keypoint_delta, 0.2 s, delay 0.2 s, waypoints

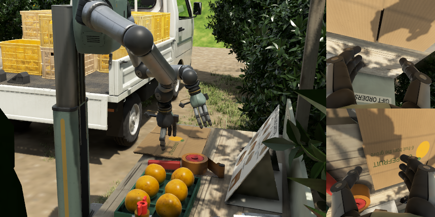R 31 603 1576, 7 97 25, 26 -26 93, 90, tips 0 -54 145, 23 53 147, 0 53 147, -23 53 147. L 225 585 1797, 37 92 -11, 11 8 99, 90, tips 0 55 144, 23 -53 147, 0 -53 147, -23 -53 147. Base. Camera 683, 1 28 96, 100 -3 0

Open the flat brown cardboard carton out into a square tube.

R500502500498501495502500504t500500500i500500500m500500500r500500500 L497500556482505513474512505t500500500i500501500m500500500r500500500 B500499500
